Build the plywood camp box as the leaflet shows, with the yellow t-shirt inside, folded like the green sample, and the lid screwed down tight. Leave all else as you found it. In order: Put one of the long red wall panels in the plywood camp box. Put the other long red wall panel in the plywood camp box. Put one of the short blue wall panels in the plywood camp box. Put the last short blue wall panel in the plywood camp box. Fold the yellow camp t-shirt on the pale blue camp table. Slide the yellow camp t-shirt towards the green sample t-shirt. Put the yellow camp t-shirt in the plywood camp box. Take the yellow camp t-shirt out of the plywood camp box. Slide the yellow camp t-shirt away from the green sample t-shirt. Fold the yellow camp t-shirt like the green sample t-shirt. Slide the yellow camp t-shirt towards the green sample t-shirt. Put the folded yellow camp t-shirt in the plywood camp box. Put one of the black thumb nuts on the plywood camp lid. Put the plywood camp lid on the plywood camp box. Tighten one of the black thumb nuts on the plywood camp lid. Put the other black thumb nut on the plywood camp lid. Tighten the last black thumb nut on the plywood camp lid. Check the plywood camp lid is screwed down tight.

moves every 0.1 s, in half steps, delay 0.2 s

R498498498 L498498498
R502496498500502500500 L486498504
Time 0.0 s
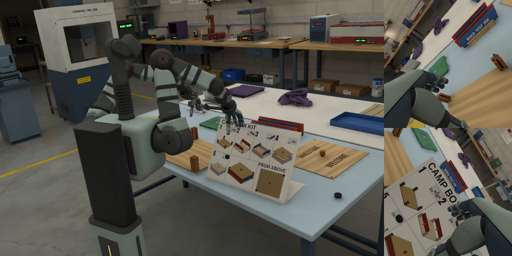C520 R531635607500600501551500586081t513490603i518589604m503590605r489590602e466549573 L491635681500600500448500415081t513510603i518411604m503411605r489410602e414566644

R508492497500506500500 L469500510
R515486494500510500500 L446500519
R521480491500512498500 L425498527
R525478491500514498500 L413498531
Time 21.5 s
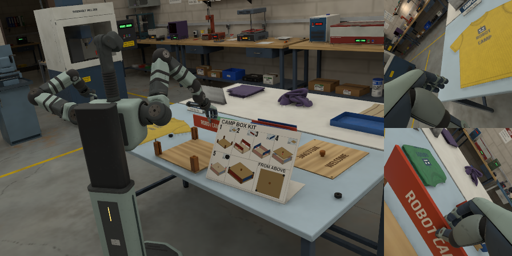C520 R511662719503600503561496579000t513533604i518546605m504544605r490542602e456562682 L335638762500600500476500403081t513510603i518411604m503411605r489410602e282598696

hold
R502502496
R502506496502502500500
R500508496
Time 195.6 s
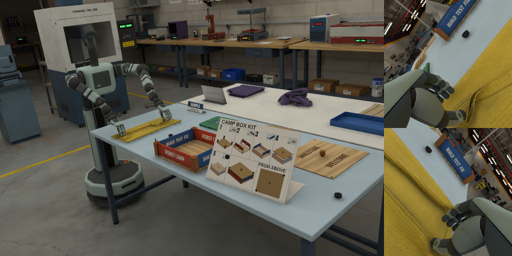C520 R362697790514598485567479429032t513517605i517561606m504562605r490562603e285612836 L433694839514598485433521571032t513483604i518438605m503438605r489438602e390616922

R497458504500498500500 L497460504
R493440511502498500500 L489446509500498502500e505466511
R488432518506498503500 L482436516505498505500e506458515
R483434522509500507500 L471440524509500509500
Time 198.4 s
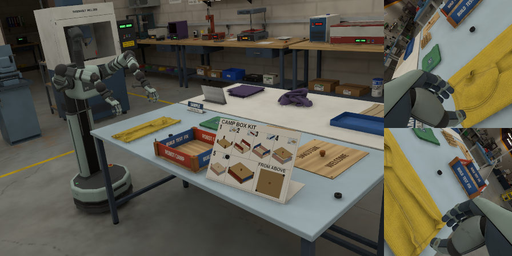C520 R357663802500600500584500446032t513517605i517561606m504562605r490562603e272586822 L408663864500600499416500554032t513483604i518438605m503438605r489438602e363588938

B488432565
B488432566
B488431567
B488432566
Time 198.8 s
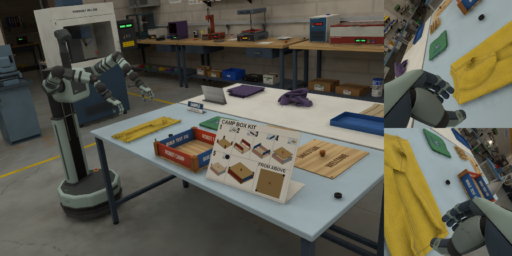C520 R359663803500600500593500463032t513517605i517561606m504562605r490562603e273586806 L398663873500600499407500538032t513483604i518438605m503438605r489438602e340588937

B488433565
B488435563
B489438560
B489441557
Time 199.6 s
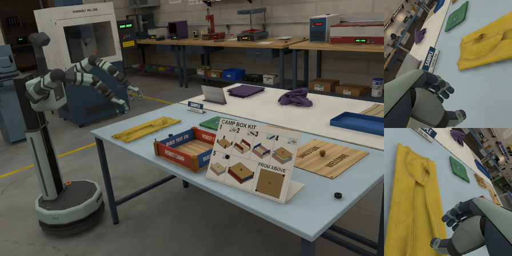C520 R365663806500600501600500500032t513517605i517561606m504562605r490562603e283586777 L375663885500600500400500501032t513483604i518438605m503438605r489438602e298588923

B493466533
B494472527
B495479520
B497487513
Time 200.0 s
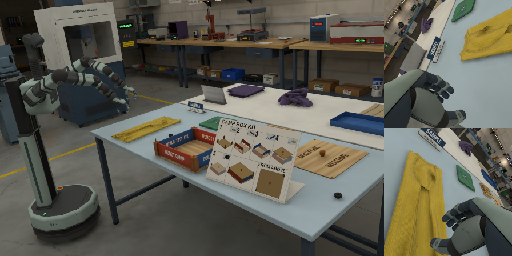C520 R367663807500600501599500512032t513517605i517561606m504562605r490562603e289586769 L367663887500600500401500489032t513483604i518438605m503438605r489438602e285588916

B499493507
B500496503
B500494504
B501487508
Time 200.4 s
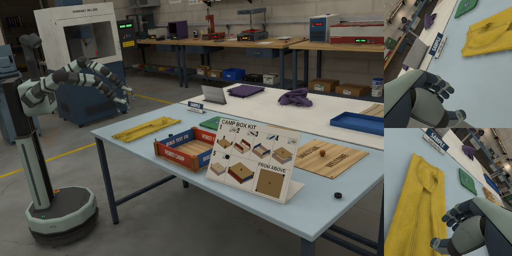C520 R367663808500600501599500516032t513517605i517561606m504562605r490562603e291586766 L364663888501600500401500484032t513483604i518438605m503438605r489438602e281588913

B501480512
B501473515
B502467518
B503462522
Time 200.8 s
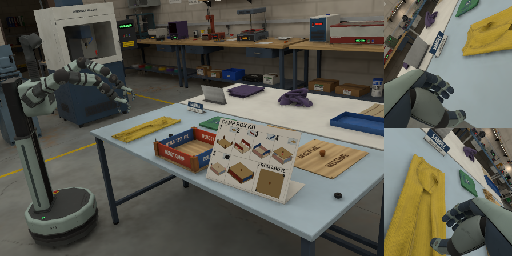C520 R369663807500600500598500518032t513517605i517561606m504562605r490562603e294586762 L364663887501600499402500482032t513483604i518438605m503438605r489438602e280588909

B503457526
B504453528
B504448531
B505444533
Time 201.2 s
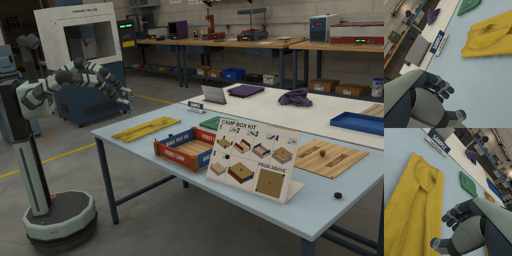C520 R373663802500600500597500525032t513517605i517561606m504562605r490562603e301586752 L363663881501600499403500476032t513483604i518438605m503438605r489438602e279588898

B505441535
B505438537
B505436538
B506433540
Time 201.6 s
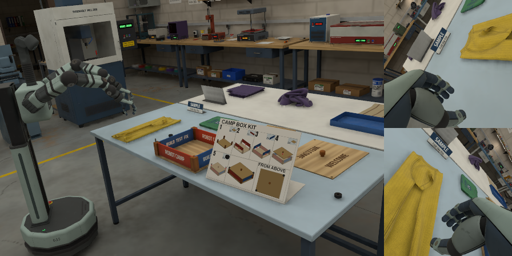C520 R381663795500600500594500534032t513517605i517561606m504562605r490562603e314586739 L363663873501600500406500466032t513483604i518438605m503438605r489438602e277588881

B506431541
B506431541
B506431540
B506432540
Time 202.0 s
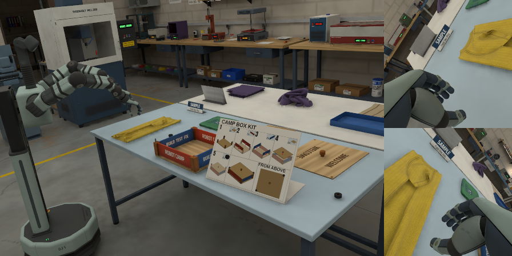C520 R391663788500600500589500545032t513517605i517561606m504562605r490562603e332586725 L364663863501600500411500455032t513483604i518438605m503438605r489438602e278588862

B506435539
B506436539
B506438537
B505441534
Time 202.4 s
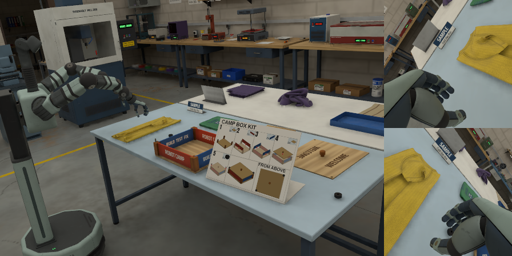C520 R403663782500600501583500556032t513517605i517561606m504562605r490562603e351586712 L367663853501600500417500445032t513483604i518438605m503438605r489438602e281588841

B504445532
B504450530
B504454528
B503458525
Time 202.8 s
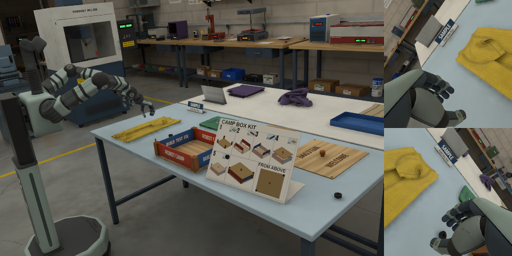C520 R414663778500600501577500564032t513517605i517561606m504562605r490562603e369586703 L370663845500600500423500436032t513483604i518438605m503438605r489438602e286588824

B502463522
B502469518
B502475515
B501481511
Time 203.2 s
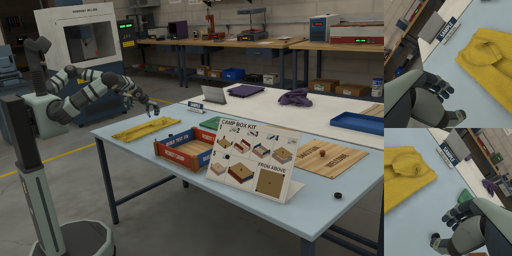C520 R421663776500600501571500570032t513517605i517561606m504562605r490562603e383586698 L372663840501600500428500430032t513483604i518438605m503438605r489438602e290588812

B500488507
B500494503
hold
hold
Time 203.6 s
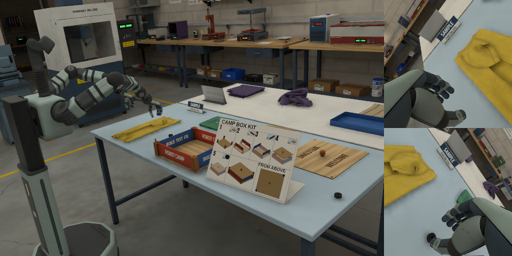C520 R425663775500600501569500572032t513517605i517561606m504562605r490562603e389586695 L374663837500600500431500428032t513483604i518438605m503438605r489438602e292588807

hold
hold
R481502496500496500500 L490502485500504500500
R463506496502492502500 L480508470498510498500
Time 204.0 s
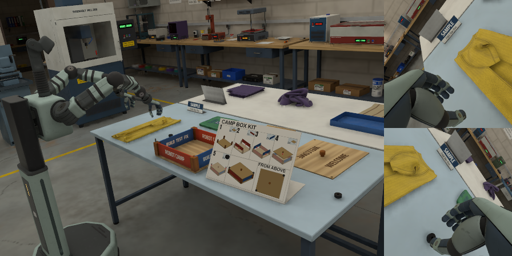C520 R424663775500600500569500573032t513517605i517561606m504562605r490562603e389586695 L373663837501600500431500428032t513483604i518438605m503438605r489438602e293588806

R441510495502490504500 L468512455496514497500
R427514495502488504500 L463514446496518497500
R421518493502484504500 L461516440496520497500
R421520493502484504500 L460518438496520498500
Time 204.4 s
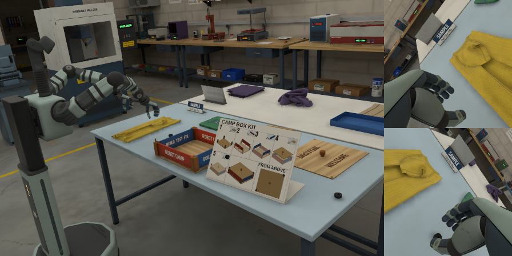C520 R418665775498600501565500576032t513517605i517561606m504562605r490562603e390586693 L370665831502600498427500432032t513483604i518438605m503438605r489438602e288587809

R421518493502484504500 L461520440496520498500
R421518493503484506500 L463520440496520497500
R421520493503484506500 L460520438496520497500
R423522493502486504500e505512505 L461520440496520498500e474512517
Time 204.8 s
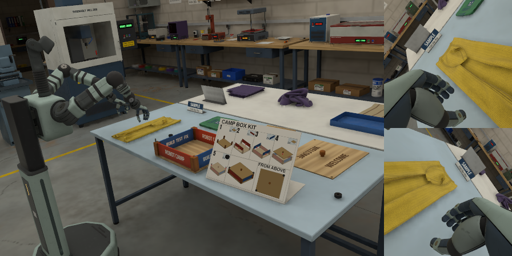C520 R401669773496600503556500583032t513517605i517561606m504562605r490562603e390585691 L362669818503600495417500444032t513483604i518438605m503438605r489438602e280585812

R426528491502488504500 L463528442496518498500
R434540490502488504500 L465540446496514498500
R444552489 L468552453498508498500
R458558487 L473558461
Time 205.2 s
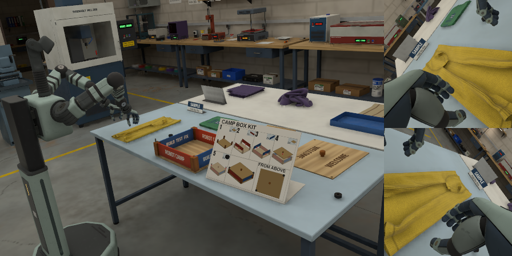C520 R384674772492600504547500588032t513517605i517561606m504562605r490562603e391587692 L354674806504600492410500456032t513483604i518438605m503438605r489438602e274587815

R471552489 L478552470
R479538490 L485538480
R489520493 L491520489
hold
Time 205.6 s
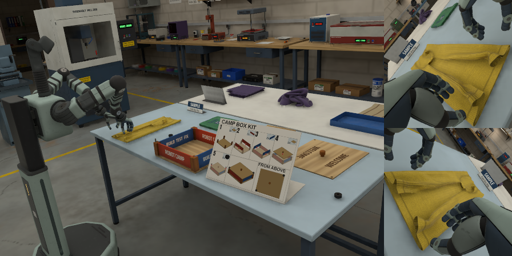C520 R375686770491599504544500590032t513517605i517561606m504562605r490562603e392593697 L348686797505599491409500460032t513483604i518438605m503438605r489438602e276593817

hold
hold
hold
hold
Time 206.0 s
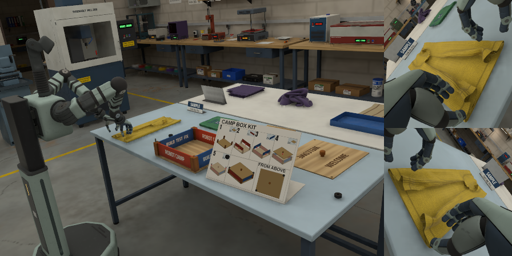C520 R373688769491599504544500590032t513517605i517561606m504562605r490562603e392594699 L347689796504599491409500460032t513483604i518438605m503438605r489438602e277594818

L500498498
R498498498 L502498498
hold
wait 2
R498506500502500500500 L498506500
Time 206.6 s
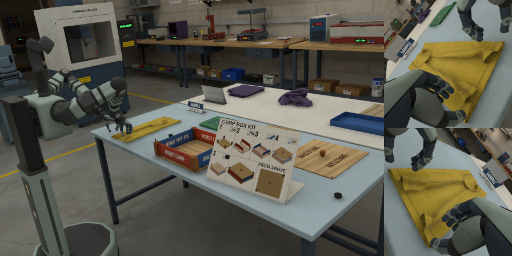C520 R373688769491599504544500590032t513517605i517561606m504562605r490562603e392594699 L348688796504599491409500460032t513483604i518438605m503438605r489438602e277594817

R500514500504500500500 L498514498500500498500
R502524500504500498500 L498524498502500496500
R502530500506500497500 L498530498503500496500
R500532500506500497500 L498532498503500494500
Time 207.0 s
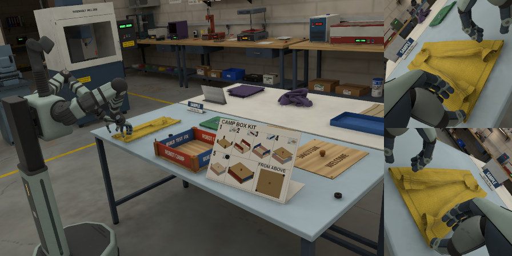C520 R374691770491599506544499590032t513517605i517561606m504562605r490562603e392596699 L348691796505599491409501460032t513483604i518438605m503438605r489438602e277596818

R500532500506500497500 L498532498501500494500
R500526500e508532499 L498526498502500496500e495532511
R500518498504500500500 L498518500e499524506
L498508500502500498500
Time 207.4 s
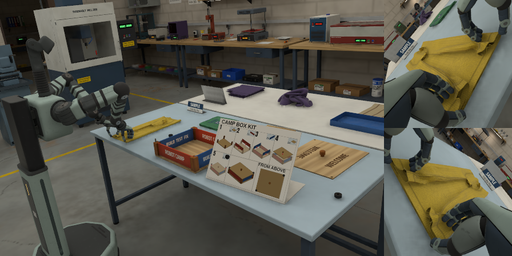C520 R374698770493599510544494589032t513517605i517561606m504562605r490562603e394602700 L348698796509599492409505460032t513483604i518438605m503438605r489438602e278602819

hold
Lm500500501
R498500500
hold
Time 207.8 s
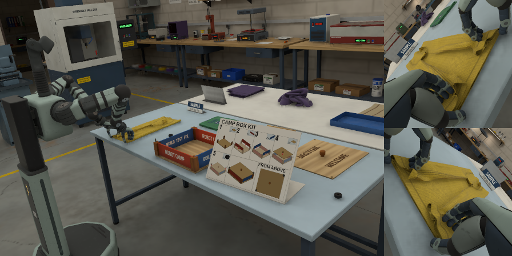C520 R374699770493599511544493589032t513517605i517561606m504562605r490562603e395605699 L348699796511599493409507460032t513483604i518439605m503438605r489438602e278605820

R498502498 L498504498
R498504498
L498504498
hold
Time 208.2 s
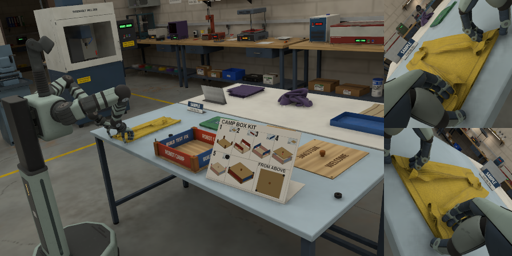C520 R374700770493599511544493589032t513517605i517561606m504562605r490562603e395605699 L348699796511599494409507460032t513483604i518439605m503439605r489438602e278605820

Ri501500500
Rm500499501
Rr499500499 Li500499500
Ri500501499
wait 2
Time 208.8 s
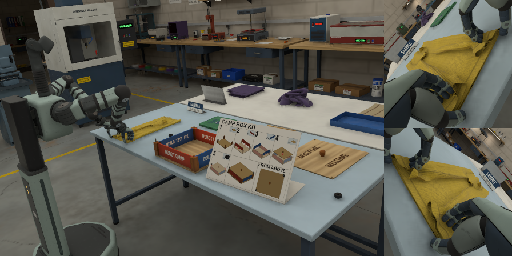C520 R374700770493599511544493589031t513517605i518561606m504562605r490562602e395605699 L348699796511599494409508460032t513483604i518439605m503439605r489438602e278605820

R500500502t500503500i500497501m500496500r501497501 L500504498t500497500i500503500m500503500r500503500
Rt500505500i500497501m500494500r501496501 L502504500t500495500i500505500m500505500r500505500
R500500504t500505500i500496500r500496500 L502504500r500505500
R500500504t500505500i500494500m500494500r500495500 L502504500t500496500i500505500m500504500r500505500
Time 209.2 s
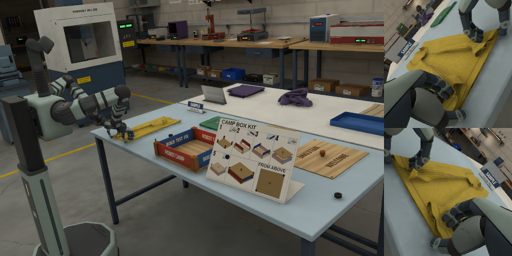C520 R374700770493599511544493589029t513519605i518560605m503560606r489561602e395605699 L348699796511599494409508460029t513482604i517440605m503440605r489439602e278605820

R500500504t500504500i500494500m500494500r500495500 L500504500t500496500i500505500m500504500r500505500
R502500502t500504500i500495500m500494500r500495500 L500504500t500496500i500505500m500504500r500505500
R502500502t500504500i500494500m500494500r500495500 L502504500t500496500i500505500m500504501r500505500
R502502504t500504500i500494500m500494500r500495500 L502504500t499496500i500505500m500504501r500505500
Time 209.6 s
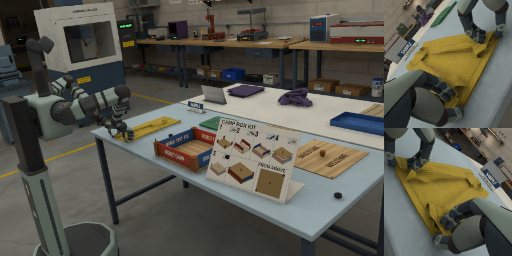C520 R375700771493599511544493589017t513524605i518554606m503553606r490555602e395605700 L349699797511599494409508460019t513477604i518446605m504445605r489446602e278605820

R502502504t500505500i500494500m500494500r500495500 L502504500t499496500i500505500m500504501r500505500
R500500502t500505500i500494500m500494500r500495500 L502504500t499495500i500506500m500505500r500505500
R500500502t500505500i500494500m500494500r500495500 L502504500t500495500i500506500m500505500r500505500
R500502502t499506500i500493499m500493499r500495500 Lt500494500i500506500m500505500r500506500
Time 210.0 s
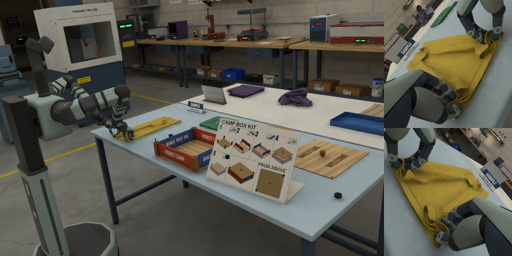C520 R375700772493599511544493589006t513528605i518547606m504547606r490549602e394605700 L350699797511599494409508460010t513473605i518451606m504451605r489452602e279605820

Rt499507499i500493498m500493499r500494500 Lt500493499i500507498m500505500r500506500
Rt500505499i499496499m500497499r500494500 L498506498t500497499i500508498m500505500r500506500
Rt501515495i499492497m500494497r500495500 Li500503499m500505500
R500504498t502523492i498487495m501492496 L498506498m500506500
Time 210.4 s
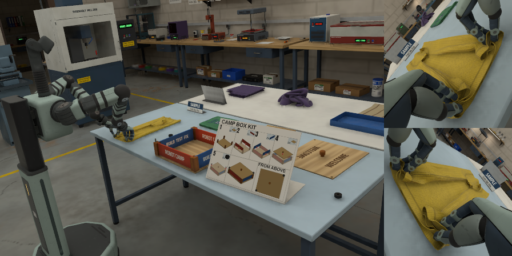C520 R375699773493599511544493589002t513528606i518543606m503543607r489542603e394605701 L351699797511599494409508460004t513472606i518456606m503455606r489458603e279605820

Rt502528488i498485493m501491495 Lt500489497i499504498m500502499
Lt501480494i499508497m500503498
Lt502473490i499512495m501504496
Lt502472489
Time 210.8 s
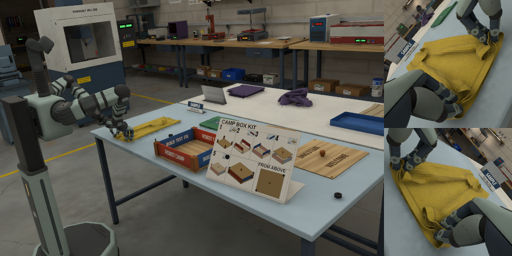C520 R375699773493599511544493589001t513529606i518543606m503543606r489540603e394605701 L351699797511599494409508460002t513473605i518459605m503459605r489461603e280605820

Li500513494
Lm500504498
hold
R502500498 L498504500
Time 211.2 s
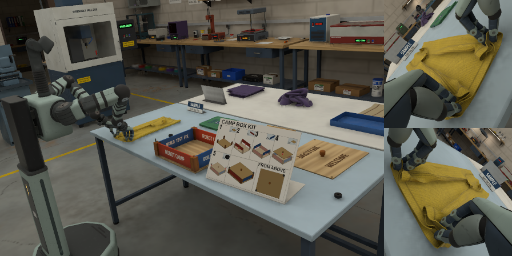C520 R375699773493599511544493589000t513530606i519543606m502543606r489540603e394605701 L351699797511599493409507460000t512471605i514457605m504459604r489461603e280605820

R504492500 L498494502
R504480502500502498500 L500482504
R506464503 L505466507498498500500
R509450505500502500500 L507454509
R513448509 L510450513t503476490
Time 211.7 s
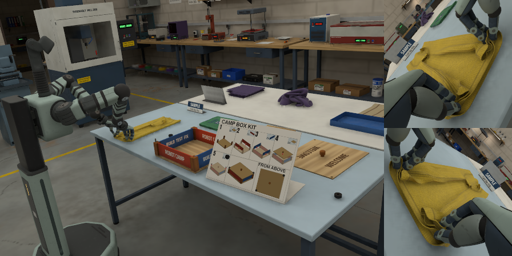C520 R376698773494599511545493589000t513530606i519543606m502543606r489539603e394604701 L351698798510599493409507460000t512469605i514456606m504459604r489461603e279603819

R518452514 L514452516
R522454519 L521454522r500501500
R525456521 L523458523
R527458523 L523460525
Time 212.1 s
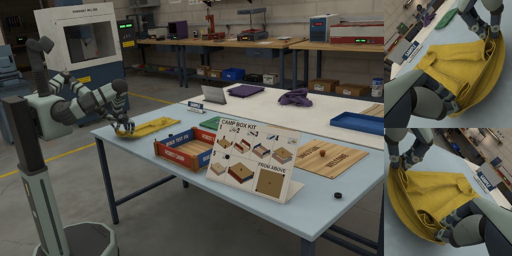C520 R379687776494599511545493589000t513530606i519543606m502543606r489539603e393596699 L354688801510599493409506459000t512469605i514456606m504459604r489461603e277596818

R525462523 L525462527
R527464525 L527464527
R530468529 L530466529e507496495
R530470529 L530470529e511498495
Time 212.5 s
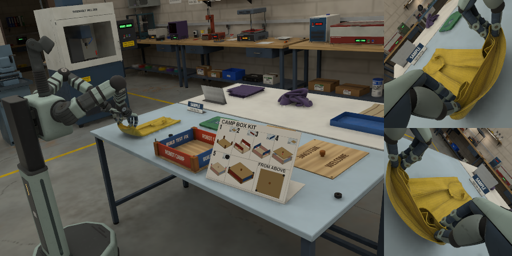C520 R385678781494599511545493589000t513530606i519543606m502543606r489539603e391592698 L359679807510599492409506459000t512469605i514456606m504459604r489462603e276592817

R530472529 L530472529e513498494
R525476523 L525476523
R516482516 L516482516
R507490507 L507490507
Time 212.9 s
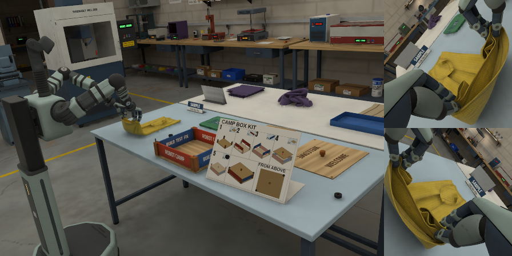C520 R392672787494599511545493589000t513530606i519543606m502543606r489539603e390590700 L366672813510599492409506459000t512469605i514456606m504459604r489462603e278590815

hold
R498498496
hold
hold
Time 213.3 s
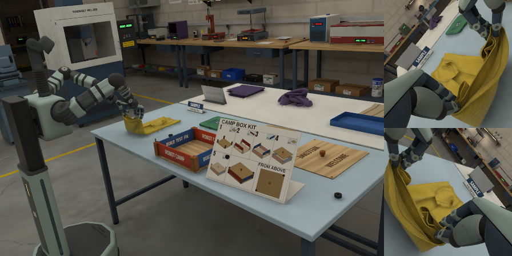C520 R394670790494599511545493589000t513530606i519543606m502543606r489539603e389589701 L368670816510599492409506459000t512469605i514456606m504459604r489462603e279590815

hold
L498500498
hold
L498500498
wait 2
R502488502 L502488500
R505478507 L506474503
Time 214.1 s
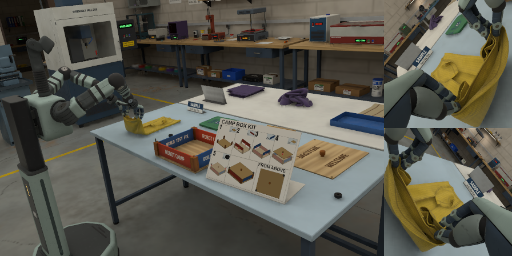C520 R394670790494599511545493589000t513530606i519543606m502543606r489539603e389589701 L368670816510599492409506459000t512469605i514456606m504459604r489462603e279590815

R509464511e495494507 L511460509502500500500
R512456513e493490505 L514454512
R511460511e493492507 L511458509
R507472509 L509468505
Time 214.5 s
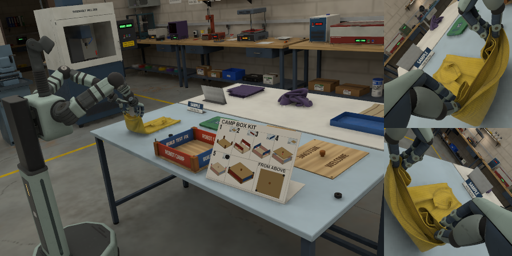C520 R396665791494599511545493589000t513530606i519543606m502543606r489539603e388588701 L370666817510599493409506459000t512469605i514456606m504459604r489462603e279588814

R502484504 L504482502
L500494500
hold
hold
